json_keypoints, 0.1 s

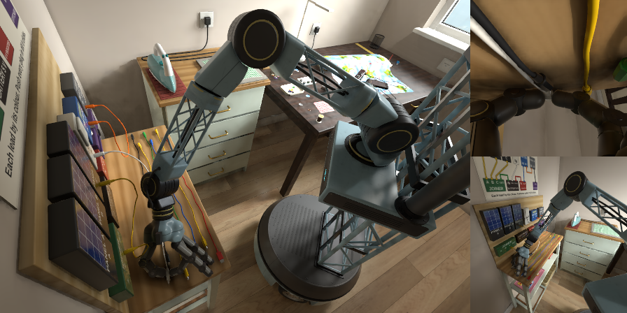R 521 576 749, -39 61 -69, -88 -45 10, 7, tips 0 -17 158, 30 127 155, 0 14 160, -30 125 157. Base. Camera 335 702 1519, 18 -64 -75, -92 -37 10
{"arm": {"points": [568.7, 502.9, 831.4, 533.5, 582.3, 747.5, 509.4, 569.9, 750.3], "thumb": [0.0, -16.8, 157.7], "index": [30.3, 126.9, 154.8], "middle": [0.0, 13.7, 160.5], "ring": [-30.3, 124.7, 156.9]}, "base": [0.0, 0.0, 0.000]}

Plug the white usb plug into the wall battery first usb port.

{"arm": {"points": [567.2, 501.3, 826.6, 529.3, 579.6, 743.4, 511.6, 570.5, 745.2], "thumb": [0.0, -10.4, 154.1], "index": [30.3, 120.8, 160.3], "middle": [0.0, 1.9, 153.4], "ring": [-30.3, 119.7, 161.4]}}
